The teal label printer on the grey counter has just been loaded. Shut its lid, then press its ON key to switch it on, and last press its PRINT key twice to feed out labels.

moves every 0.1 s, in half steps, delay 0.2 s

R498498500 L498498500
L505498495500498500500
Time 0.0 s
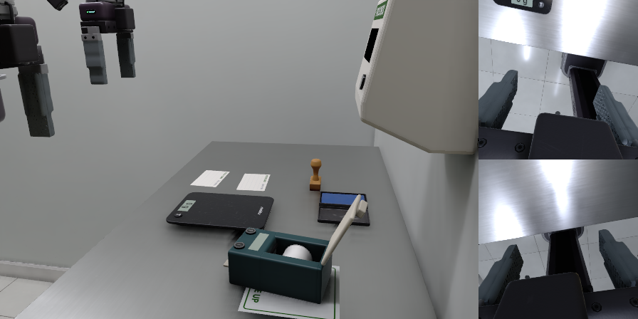C518 R437528353500600500477500403094e390421341 L442520438501600500477500403094e395413428

L514500488498494498500
L532502479496488497500
L554502468495482495500
L576506458493476495500
L587510449491472492500
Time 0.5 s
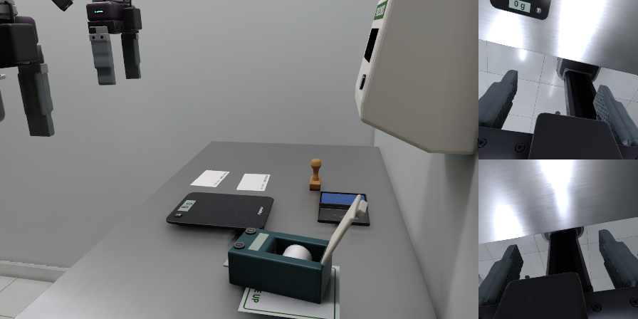C518 R437528353500600500477500403094e390421341 L449520434502600498486498401094e400414427

L594516446489470492500
L594520444489468490500
L594526446489466490500
L591528448487466490500
L589532448487466490500
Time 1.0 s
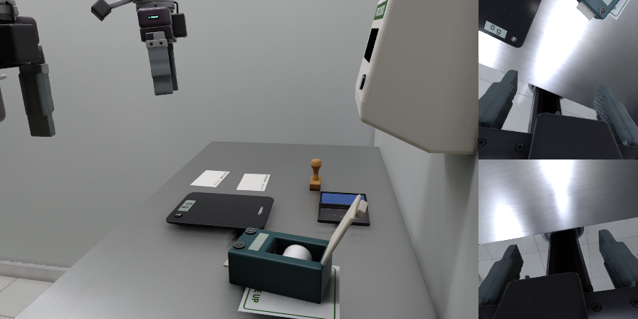C518 R438528353500600500477500403094e390421341 L474526420510599491514490402094e418421424

L589536448489466490500
L589538450489466490500
L587542451488464488500
L585544453488464488500
L582544455488464488500
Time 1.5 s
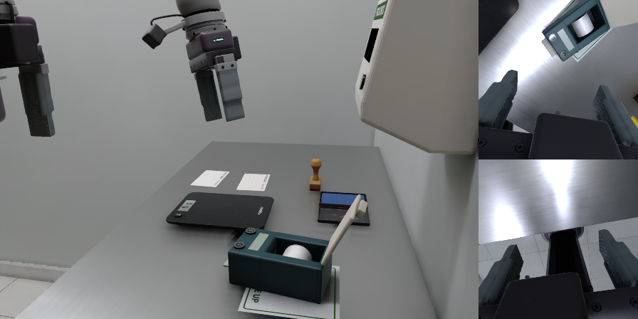C518 R438528353500600500477500403094e390421341 L498536406520597486543478413094e435434419

L578544456488464488500
L576546458489464490500
L571544461489464490500
L567544464488464488500
L562542467488466488500
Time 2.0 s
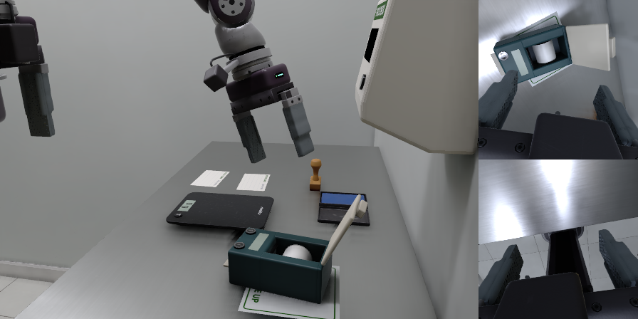C518 R438528353500600500477500403094e390421341 L520549394532593485567466434094e448451412

L555538470489466490500
L544532477491470491500
L535524481491474491500
L525516486493480493500
L513508492497488495500
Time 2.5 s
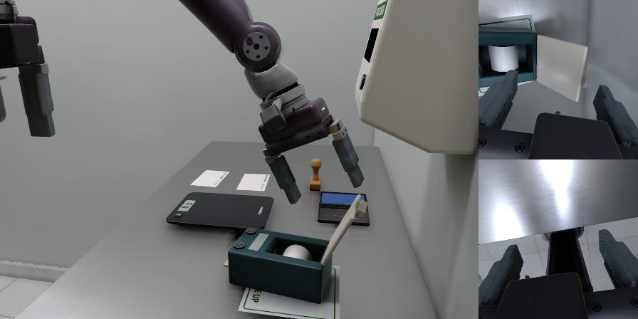C518 R438528353500600500477500403094e390421341 L534559387543589488580455460094e454467407

L505502497498494498500
hold
hold
hold
hold
hold
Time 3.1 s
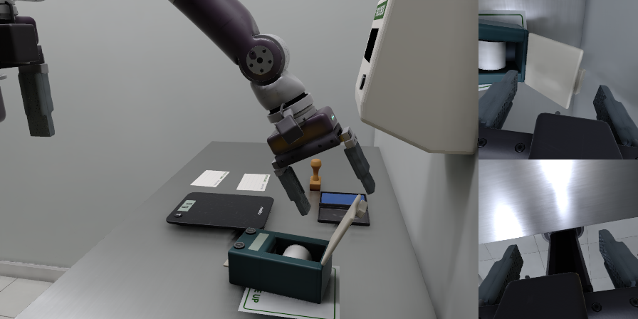C518 R437528353500600500477500403094e390421341 L536561386546588489582453466094e454469406

L496496501
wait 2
L498500500
L504510501
L508522501
L510530500
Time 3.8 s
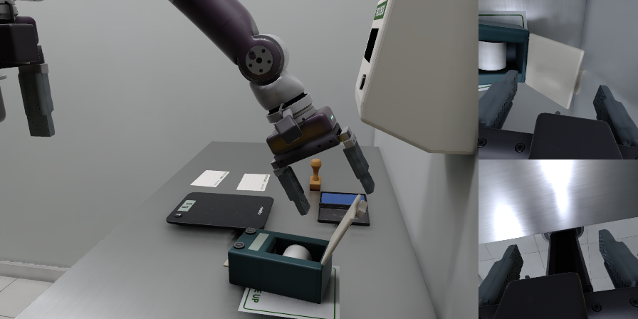C518 R437528353500600500477500403094e390421341 L536562386546588489582453466094e455470406

L512532498498500498500
L511538498
L504536501500500500500
L483512507502500502500
L459486514503500507500
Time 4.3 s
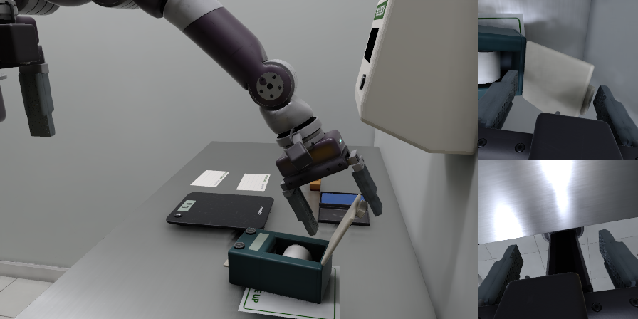C518 R438528353500600500477500403094e390421341 L539572386545588488582453466094e457481406

L440472521504500513500
L429474525504502515500
L425484528505502517500
L423498528505500519500
L425512526505500521500
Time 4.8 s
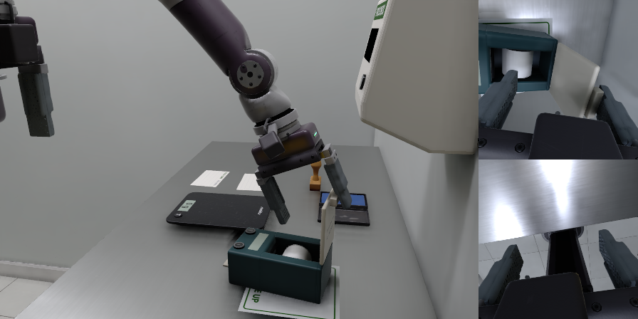C518 R437528353500600500477500403094e390421341 L524567392536593491585463464094e454467408

L431522525505500521500
L442530523505500521500
L452538519505500519500
L461544514507502519500
L472544510505502517500
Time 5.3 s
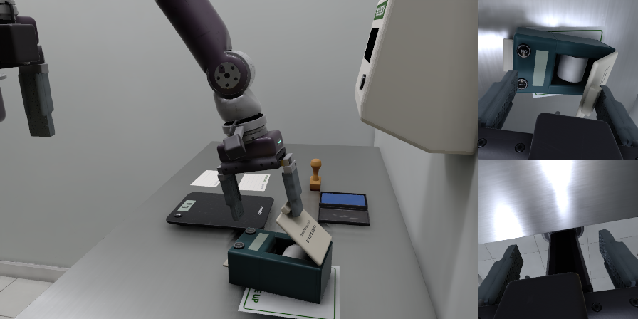C518 R437528353500600500477500403094e390421341 L508574398519598495591480462094e453465410

L483534503502500511500
L492524501
L496516499
L496512499
L496512499
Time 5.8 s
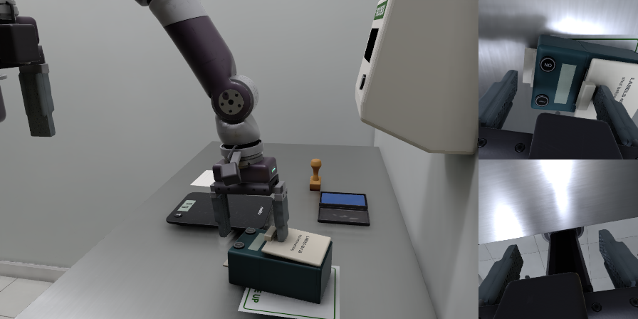C518 R438528353500600500477500403094e390421341 L504583400511599498592489462094e455472410

L496518499
R500500498 L496522499
hold
L496492501
L496464501
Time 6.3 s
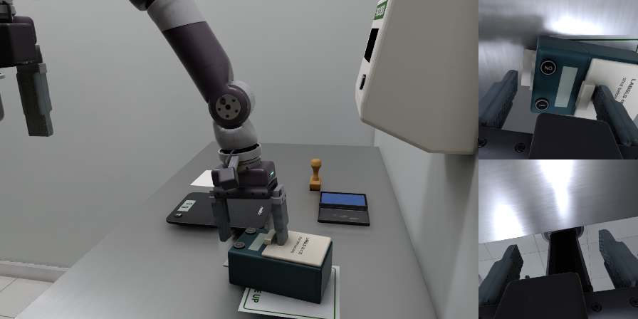C518 R437528353500600500477500403094e391421341 L505584400513599496591486462094e455473410

L499452506
L496460512502500502460
L497476522502500500460
L497492530502500500460
L499502528500500502460
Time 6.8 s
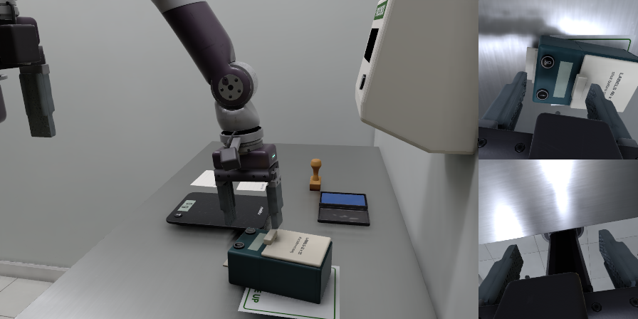C518 R437528353500600500477500403094e390421341 L504576402511599498592489461054e454466411

L501510520500500502460
L502512512500500500482
L499512504
L496508499
hold
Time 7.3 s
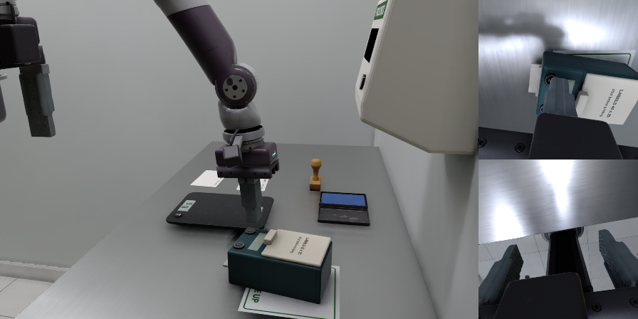C518 R438528353500600500477500403094e390421341 L505579407510599498592490461000e455468415

hold
hold
L496508499
L496518499
L496516497
L498510498
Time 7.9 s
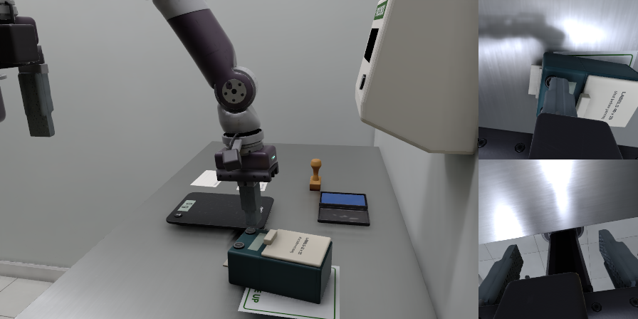C518 R437528353500600500477500403094e390421341 L505581407510599498592490461000e455471414

L498506500502502498500
L498504500
L496506499500500500500
hold
L496490499
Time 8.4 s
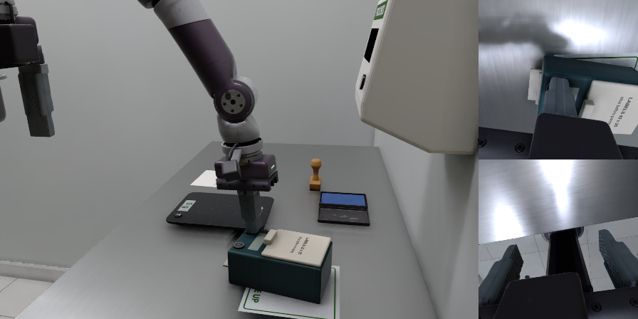C518 R437528353500600500477500403094e390421341 L505584407511599499591489461000e456472414

L495474495
L486470473
L477478452
L474492445
L479502452
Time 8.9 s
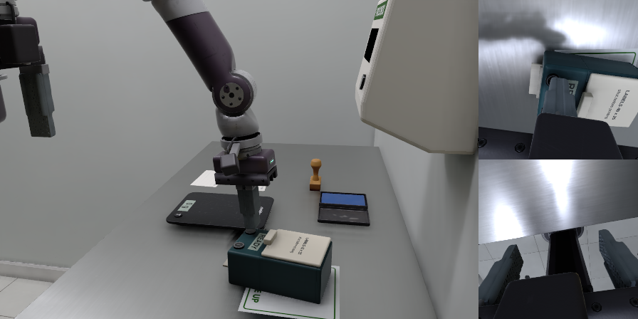C518 R438528353500600500477500403094e390421341 L503580403511599498591490461000e454468411

L486504471
hold
hold
hold
L498508500
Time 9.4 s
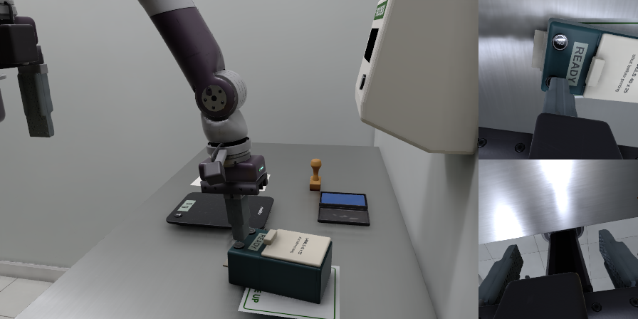C518 R438528352500600500477500403094e390421341 L500580395510599498591490461000e453467406

L496516499
L498514500
L498508500
L498506500
L498506500
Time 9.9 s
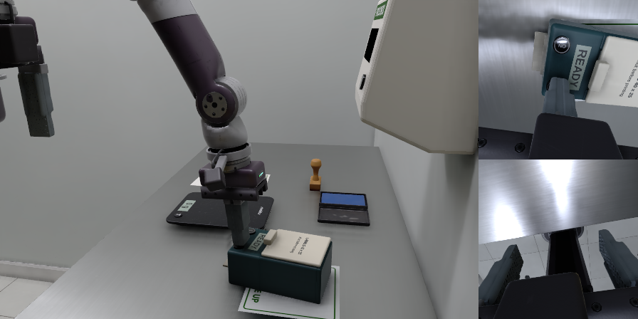C518 R437528353500600500477500403094e390421341 L500583395510599498591490461000e453470406

L498506500
hold
L498492500
L498480500
L498486500
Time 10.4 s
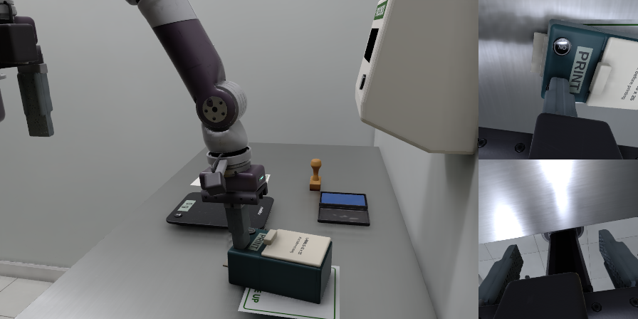C518 R437528353500600500477500403094e390421341 L500584395510599498591490461000e453470406

L498498502
L496506501
L498506500
L498506500
L498506500
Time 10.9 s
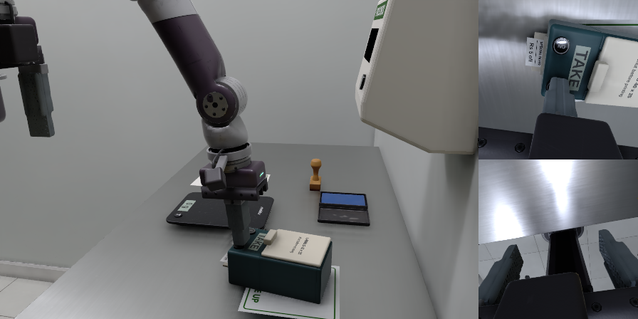C518 R437528353500600500477500403094e390421341 L499583395510599498591490461000e453470406

L498506500
hold
L498488500
L498472500
L498476500
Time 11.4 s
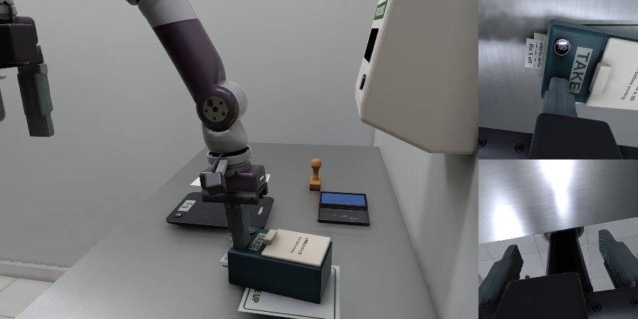C518 R437528353500600500477500403094e390421341 L500584395510599498591490461000e453470406

hold
L496496499
hold
L498494500
L496480501
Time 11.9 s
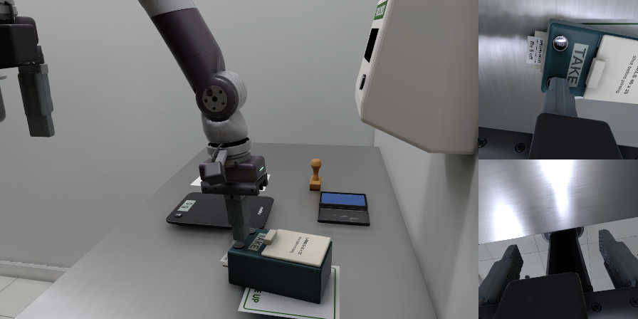C518 R437528353500600500477500403094e390421341 L500580395510599498591490461000e453468406

L492460501500498500540
L483436503500498500540
L469420505500500500540
L454420509500500500540
L443428513500500502540
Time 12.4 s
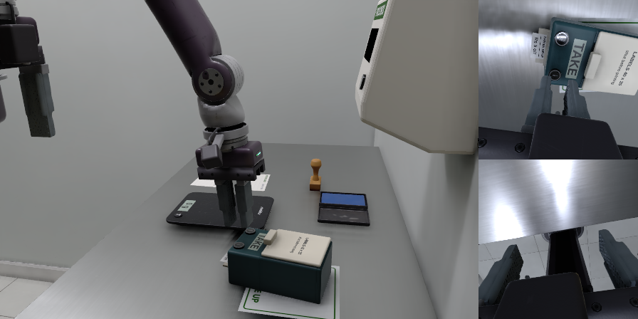C518 R438528353500600500477500403094e390421341 L497570396511599498592489462043e448456407

L445448511500500502522
L458468509
L477486504
hold
L498498500
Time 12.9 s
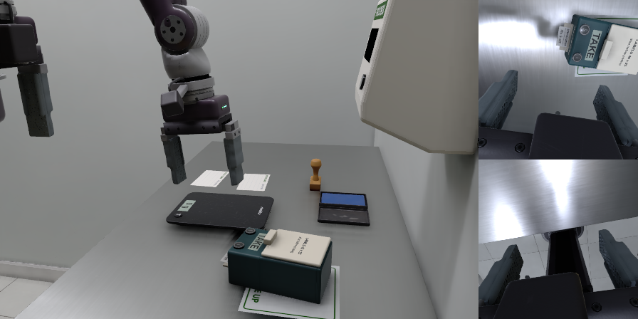C518 R437528353500600500477500403094e390421341 L485556399511599498592489462094e440442410

hold
hold
hold
hold
hold
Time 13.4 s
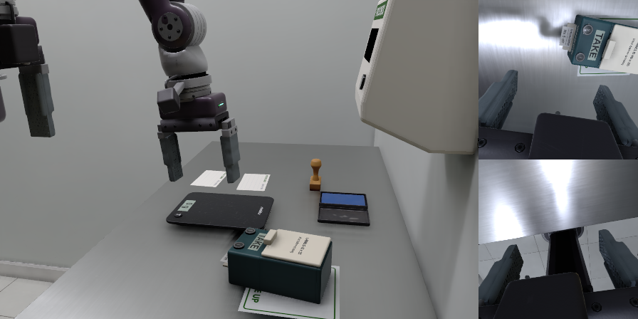C518 R437528353500600500477500403094e390421341 L485556399510599498592490462094e440442410

hold
hold
hold
hold
hold
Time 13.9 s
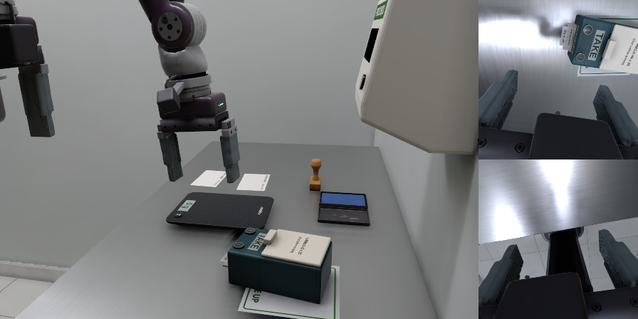C518 R438528353500600500477500403094e390421341 L485556399510599498592490461094e440442410

hold
hold
hold
hold
hold
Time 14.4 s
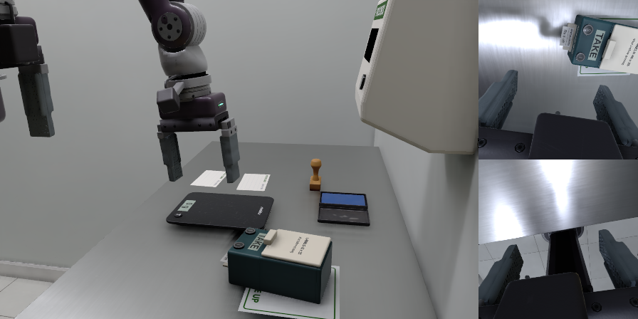C518 R437528353500600500477500403094e390421341 L485556399510599498592490461094e440442410

done
